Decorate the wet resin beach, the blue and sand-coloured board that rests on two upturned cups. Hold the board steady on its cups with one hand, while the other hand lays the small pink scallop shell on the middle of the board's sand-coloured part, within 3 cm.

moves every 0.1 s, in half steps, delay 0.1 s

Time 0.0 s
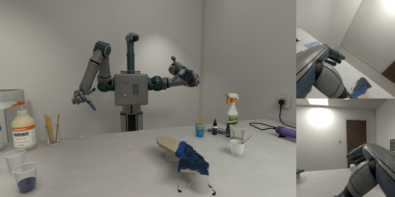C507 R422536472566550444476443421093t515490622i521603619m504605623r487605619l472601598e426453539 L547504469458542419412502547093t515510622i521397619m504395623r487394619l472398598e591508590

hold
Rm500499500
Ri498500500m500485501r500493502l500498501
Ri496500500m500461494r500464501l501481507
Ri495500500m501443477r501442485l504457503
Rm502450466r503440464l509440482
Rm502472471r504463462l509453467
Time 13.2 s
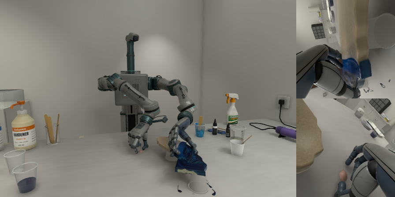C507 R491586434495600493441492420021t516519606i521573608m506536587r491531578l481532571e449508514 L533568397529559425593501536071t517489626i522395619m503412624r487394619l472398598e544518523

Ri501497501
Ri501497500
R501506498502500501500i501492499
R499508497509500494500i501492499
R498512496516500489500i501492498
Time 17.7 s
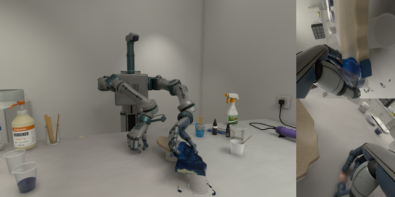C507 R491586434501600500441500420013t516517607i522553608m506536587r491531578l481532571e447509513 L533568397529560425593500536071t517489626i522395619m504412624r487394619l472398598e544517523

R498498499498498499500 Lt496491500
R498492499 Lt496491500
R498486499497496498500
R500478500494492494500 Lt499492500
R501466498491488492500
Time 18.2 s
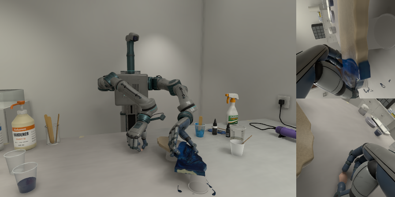C507 R491584433503600497443499418012t516517607i522553608m506536587r491531578l481532571e445506512 L533568397529560425593501536070t513489626i521395618m503411624r487394619l472398598e544517523

R504454498487486490500
R509442496484482488500
R516436493481478486500
R529438492480476483500
R542446486480476483500
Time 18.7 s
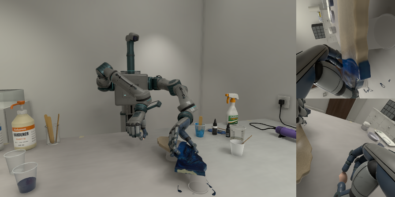C507 R494569432516597484457492410012t516517607i522553608m506536587r491531578l481532571e435491512 L533568397529560425593501536070t513489626i521395618m503411624r487394619l472398598e544517523

R552460481479476485500
R559474478479476485500
R563490475479476485500
R563502475479478485500
R555512480482480487500
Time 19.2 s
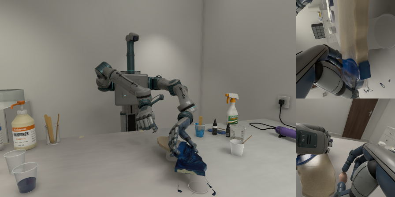C507 R510560426535589471476479405012t516517607i522553608m506536587r491531578l481532571e433490512 L533568397529560425593501536070t513489626i521395618m503411624r487394619l472398598e544517523

R544516483486484489500
R530514486489490491500
R520510491493492493500
hold
R501504498
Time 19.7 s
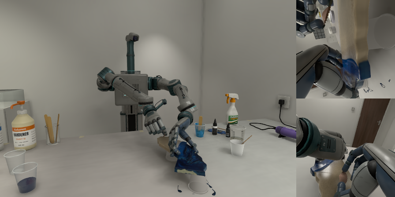C507 R520563422546582467485471406012t516517607i522553608m506536587r491531578l481532571e437499510 L533568397529560425593501536070t513489626i521395618m503411624r487394619l472398598e544517523

hold
hold
R501502498
R502504497
R505508496
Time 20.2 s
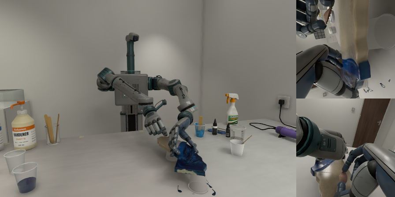C507 R520563422546582467485471406012t516517607i522553608m506536587r491531578l481532571e437499510 L533568397529560425593501536070t513489626i521395618m503411624r487394619l472398598e544517523

R507510497
R507510497
R504510498
R501510498
R498510499
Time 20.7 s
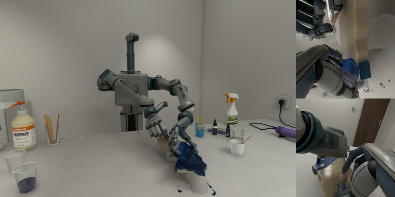C507 R521566422546582467485471406012t516517607i522553608m506536587r491531578l481532571e439502510 L533568397529560425593501536070t513489626i521395618m503411624r487394619l472398598e544517523

R500498500 L500500500500500500500
hold
hold
hold
hold
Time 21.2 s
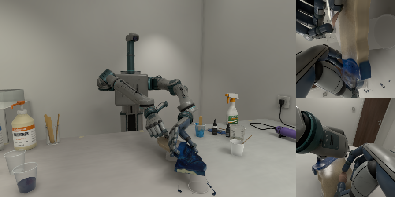C507 R521565422546582467485471406012t516517607i522553608m506536587r491531578l481532571e439502510 L533568397528560425593501536070t513489626i521395619m503411624r487394619l472398598e545517523

hold
R501504498502498501500
R501506498507496500500
R501508498512494500500
R504508498513492501500
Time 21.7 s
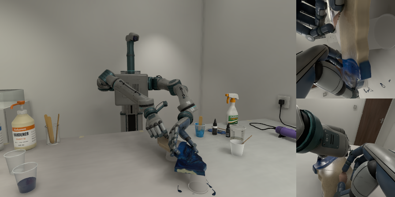C507 R521566422547584472487475404012t516517607i522553608m506536587r491531578l481532571e438503510 L533568397528560425593501536070t513489626i521395619m504411624r487394619l472398598e545517523

R503506499509494501500 L501502498
hold
R501500498i499494497 L500500500
R501500498497502501500i499494498
hold
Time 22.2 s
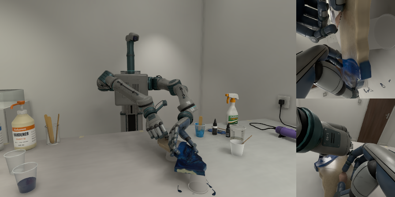C507 R522567422547585477490479403012t517517607i522553608m506536587r491531578l481532571e438504510 L533568397528560425593501536070t513489626i522395619m504411624r487394619l472398598e545517523

Ri499494498
hold
Ri500494498
Rt500501500i500502503
R500502500498500499500t500501500i500495500
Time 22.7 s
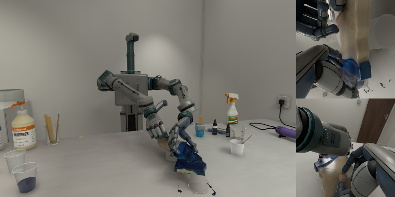C507 R522567422547585476489478403012t516517607i521553610m506536587r491531578l481532571e439503510 L533568397529560425593501536070t513489626i522395619m504411624r487394619l472398598e545517523

Rt500499500i499494500
Rt500499500i500494500
Ri500494500
Ri500494500
Rt499501500
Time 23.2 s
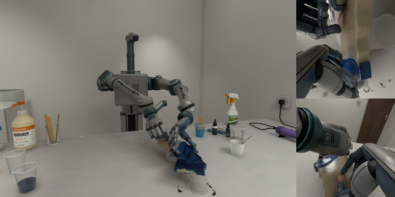C507 R521567422547585475489478403012t517517607i520550614m506536587r491531578l481532571e438503510 L533568397528560425593501536070t513489626i522395619m504411624r487394619l472398598e545517523

Ri500494499
Ri500494499
hold
Ri500505503
Ri500512505
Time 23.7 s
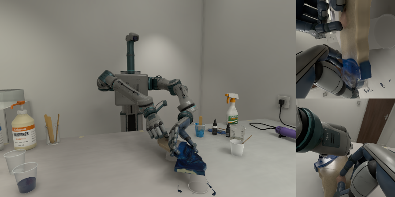C507 R522567422547585476489478403008t517517607i520545614m506536587r491531578l481532571e438503510 L533568397529560425593501536070t513489626i522395619m504411624r487394619l472398598e545517523

Ri500513505
R500500500i500509503
R500496500i500503502
R499488502i500501501
R493478507i500501501
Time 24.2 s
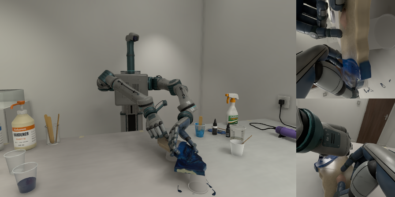C507 R522566422547585476489478403015t517518607i520559621m506536587r491531578l481532571e438503510 L533568397528560425593501536070t513489626i522395619m504411624r487394619l472398598e545517523

R484470511i500499500
R467464512i500496500
R457464513i500495499
R469478509i500497500
Ri500501501
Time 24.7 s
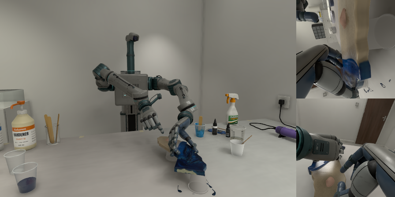C507 R514557425547584475489477403013t516518607i520555621m506536587r491531578l481532571e430493510 L533568397528560425593501536070t513489626i522395619m504411624r487394619l472398598e545517523

R500502500
Ri501505501
R497498501t500496505i500514502 Lt502494500m500503500
R485492502499500502500t499489513i496530500 Lt500498500i500501500m500501500
R470484507495498504500i496528499 L498502499t499500500i500501500m500499500
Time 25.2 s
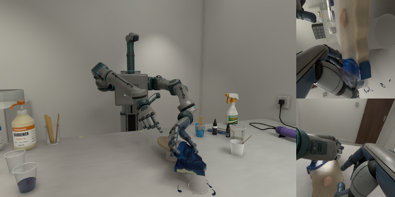C507 R513557425547585475489477403021t516515610i521566623m506536587r491531578l481532571e429491510 L533568397528560425593501536070t514489626i522395619m504411624r487394619l472398598e545517523

R454474514490498508500t499493507i496518498 L497502498t499500500i501500500m500496500
R443470519487496509500t499497502i497507498 L495500497i501500500
R440468521487496509500t499498501 L494500499i500499500
R439470523487496509500 L494498499i499500500
R439470526486496510500t500499501 L497492498502500501500t500498500
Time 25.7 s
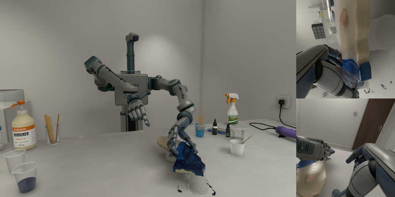C507 R499549430542585467494467406043t515506620i515590621m506536587r491531578l481532571e417481513 L532568397529560425593501536074t513490626i522394618m503408624r487394619l472398598e544517522

R438472527486496510500 L498482499
R446476525489496510500 L501466503504500500500
R457480523491498506500e458482518 L502450508508500503500
R468486518494498506500e465490514 L507430519511500505500t501509499i500501501m500489500
R478492512495498504500e476492511 L515418533513500506500t501515497m500488499
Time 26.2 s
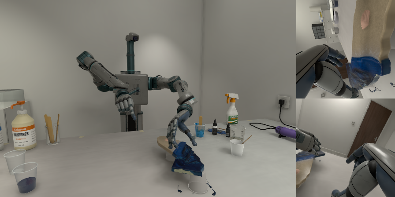C507 R484542436536584459500455410043t515505621i515590621m506536587r491531578l481532571e402472520 L532557398527564428593500536075t513490626i521395618m504405624r487394619l472398598e546508523

R489496507 L523420550515500507500t501516497
L526434561515500507500t501512497
L527448559513500506500t501508498
L524462553514502504500
L518474542511502502500t500503499
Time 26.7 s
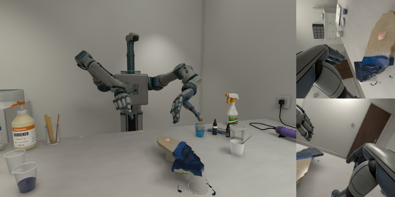C507 R482542437536583458501454411043t515505621i515590621m506536587r491531578l481532571e400472521 L538541412524573436593501536093t515508623i521396619m503395623r487394619l472398598e557492532

L514484530508500503500
L507494516
hold
hold
hold
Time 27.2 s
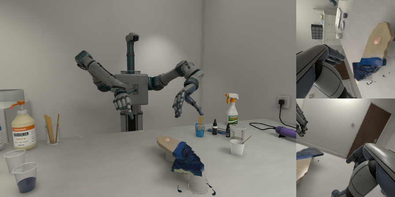C507 R482542437535583458501454411043t515505621i515590621m506536587r491531578l481532571e400472521 L541538418523576439593500536093t515510622i521396619m503395623r487394619l472398598e561487537

hold
hold
R500498500
hold
R499498502
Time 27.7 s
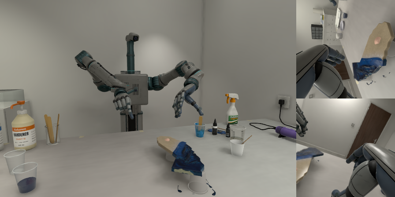C507 R482541437535583458501454411043t515505621i515590621m506536587r491531578l481532571e400472521 L541538418523576439593500536093t515510622i521396619m503395623r487394619l472398598e560487537

hold
hold
hold
hold
hold
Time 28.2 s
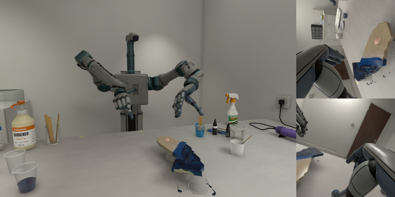C507 R482541437535583458501454411043t515505621i515590621m506536587r491531578l481532571e400472521 L541538418523576439593500536093t515510622i521396619m503395623r487394619l472398598e560487537

hold
hold
hold
hold
hold
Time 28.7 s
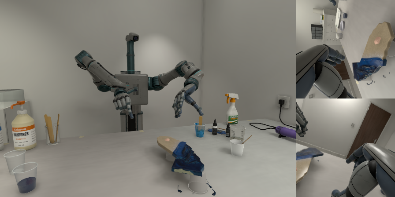C507 R482541437535583458501454411043t515505621i515590621m506536587r491531578l481532571e400472521 L541538418523576439593500536093t515510622i521396619m503395623r487394619l472398598e560487537

hold
hold
hold
hold
hold
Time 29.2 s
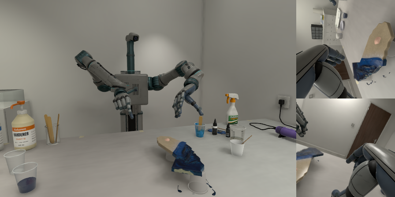C507 R482541437535583458501454411043t515505621i515590621m506536587r491531578l481532571e400472521 L541538418523576439593500536093t515510622i521396619m503395623r487394619l472398598e560487537

done
